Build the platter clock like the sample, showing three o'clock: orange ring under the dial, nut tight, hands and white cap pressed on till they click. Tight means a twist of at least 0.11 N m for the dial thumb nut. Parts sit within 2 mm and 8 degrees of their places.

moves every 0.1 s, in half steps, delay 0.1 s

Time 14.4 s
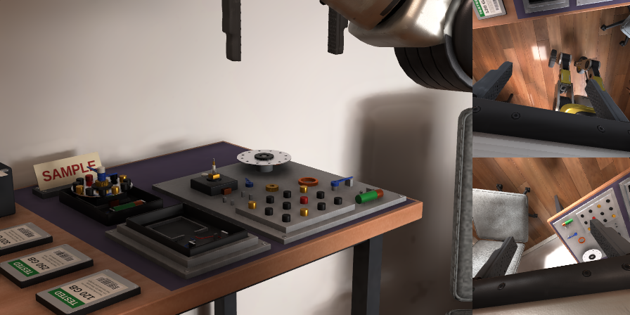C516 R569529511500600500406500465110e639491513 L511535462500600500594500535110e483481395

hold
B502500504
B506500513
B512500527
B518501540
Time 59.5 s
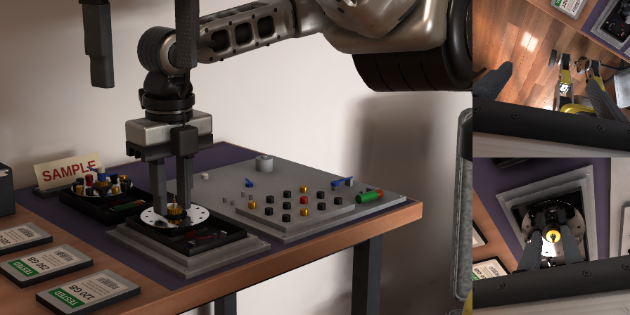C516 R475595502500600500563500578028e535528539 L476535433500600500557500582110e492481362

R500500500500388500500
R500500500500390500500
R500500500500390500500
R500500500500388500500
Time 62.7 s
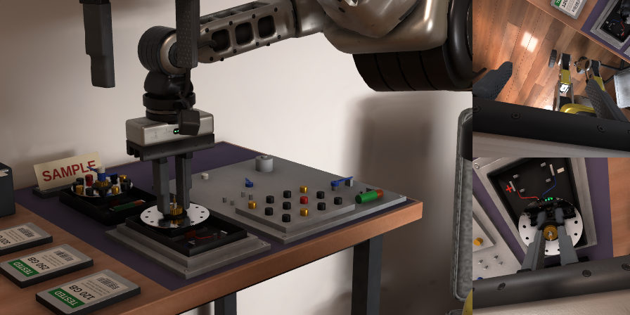C516 R475595502501600501408501461020e535528539 L477535433500600500557500582110e492481362

R496502496500610503500
R496502496500610503500e501494501
R495502497500612503500
R495502497500612503500
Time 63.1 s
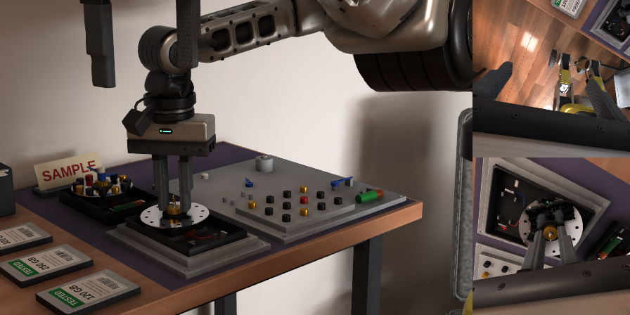C516 R476594502501600501405501531020e535527539 L477535433500600500557500582110e492481362

R493504498500612503500
R494506500500612503500
R494506500501612501500
R494506500501612501500
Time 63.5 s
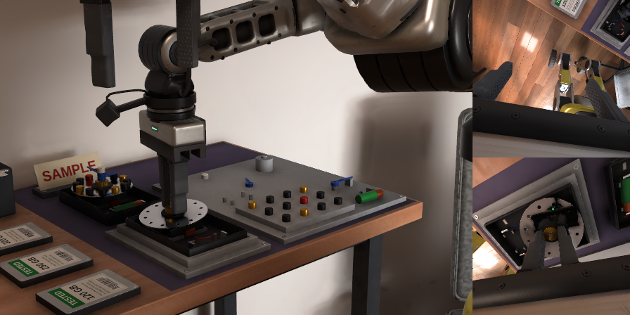C516 R475594501501600500469500595020e535527539 L477535433500600500557500582110e492481362

R494506502501612501500
R494506502500612503500
R494504502500612503500
R496504501501612501500
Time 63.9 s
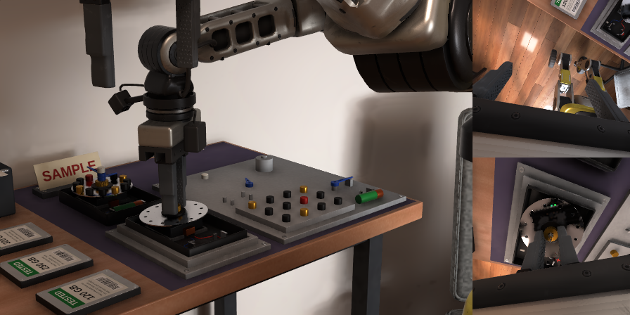C516 R475594502501600500540500592020e535527539 L477535433500600500557500582110e492481362

R496504501501612501500
R496504501501610501500
R496504501500610503500
R496502501499612501500
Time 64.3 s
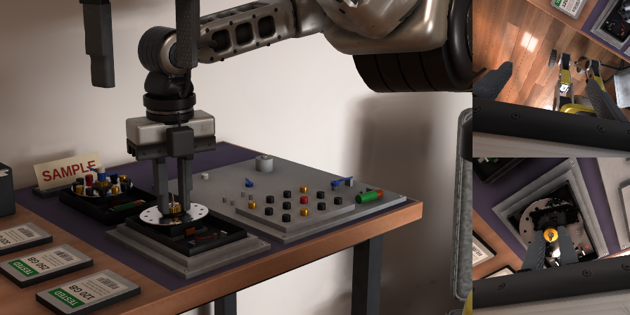C516 R475595502501600500594499533020e535528539 L477535433500600500557500582110e492481362

R496502501500612500500
R496502501501612501500
R496502501501604501510
R496500501500566503508
